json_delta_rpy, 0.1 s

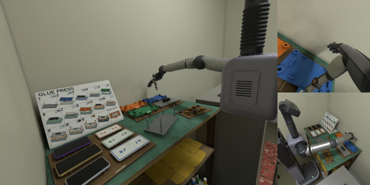R 738 -187 122, 9 17 -98, 98 -19 6, 81, tips 12 -26 93, 18 105 94, 3 106 95, -11 106 92. Base. Camera -47 599 366, 76 -61 -24, -64 -76 -10

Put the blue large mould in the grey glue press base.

{"arm": {"position": {"x": -0.3, "y": 0.1, "z": -10.3}}}
